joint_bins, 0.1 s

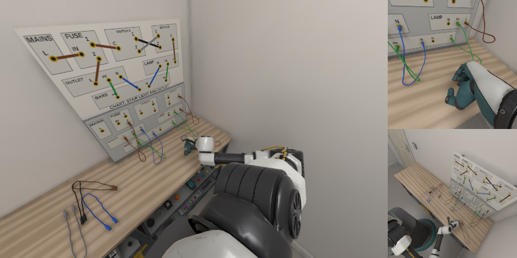R joints -33 56 114 8 -42 104, 378 -429 116, 35 34 -87, 63 -77 -4, 11, tips 17 28 106, 17 66 108, 6 43 74, -10 40 66, -21 39 59. Torso joints 462. Base. Head -53 43. Camera 39 -75 749, 44 -58 -68, -80 -60 0

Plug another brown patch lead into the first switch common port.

128 128 129 127 127 128 30 128 128 128 128 128 128 128 128 128 128 128 128 128 128 128 128 127 119 126 128 128
